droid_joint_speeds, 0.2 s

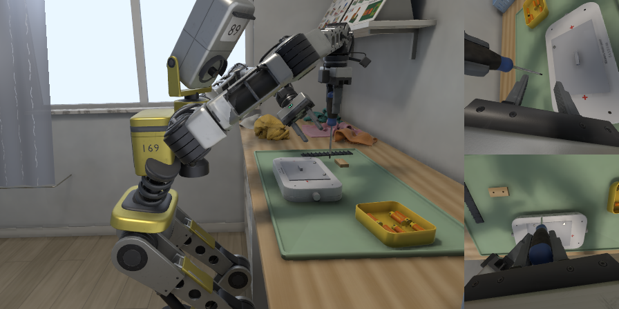R joints 126 1 -102 60 127 -99 50, 453 24 230, 0 1 -100, 15 -99 -1, 29. L joints 128 56 -113 131 94 -38 -42, 404 68 150, 42 -62 -66, -69 26 -68, 50. Torso joints 232. Base. Camera 136 -999 383, 1 96 -27, 100 -2 -2

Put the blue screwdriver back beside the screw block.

[-0.18, 0.07, 0.22, -0.14, -0.30, -0.16, -2.17, 1.00, 0.22, -0.47, -0.08, 0.37, -1.91, -0.32, 0.78, 0.55, 0.002, 0.000, 0.000, 0.00]
